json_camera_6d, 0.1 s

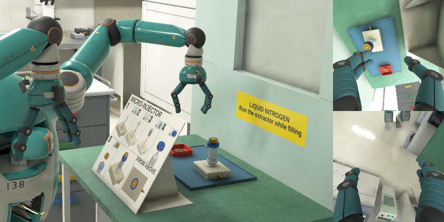R -251 72 1131, -3 97 26, 60 -19 78, 126, tips 0 -75 146, 12 74 147, -12 74 147. L 83 -8 1785, -3 96 26, -99 1 -16, 70, tips 0 44 144, 12 -43 145, -12 -43 145. Base. Camera 696, 3 -97 -26
{"right": {"position": [-0.251, 0.072, 1.131], "rotation": [-0.801, -0.177, 0.572, 0.598, -0.188, 0.779], "gripper": 0.126, "thumb": [0.000, -0.075, 0.146], "index": [0.012, 0.074, 0.147], "middle": [-0.012, 0.074, 0.147]}, "left": {"position": [0.083, -0.008, 1.785], "rotation": [0.159, 0.266, -0.951, -0.987, 0.011, -0.162], "gripper": 0.070, "thumb": [0.000, 0.044, 0.144], "index": [0.012, -0.043, 0.145], "middle": [-0.012, -0.043, 0.145]}, "base": [0.000, 0.000, 0.000]}

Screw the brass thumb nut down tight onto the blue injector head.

{"right": {"position": [-0.251, 0.072, 1.131], "rotation": [-0.801, -0.177, 0.572, 0.598, -0.188, 0.779], "gripper": 0.126, "thumb": [0.000, -0.075, 0.146], "index": [0.012, 0.074, 0.147], "middle": [-0.012, 0.074, 0.147]}, "left": {"position": [0.080, -0.007, 1.784], "rotation": [0.159, 0.263, -0.952, -0.987, 0.005, -0.163], "gripper": 0.070, "thumb": [0.000, 0.044, 0.144], "index": [0.012, -0.043, 0.145], "middle": [-0.012, -0.043, 0.145]}, "base": [0.000, 0.000, 0.000]}
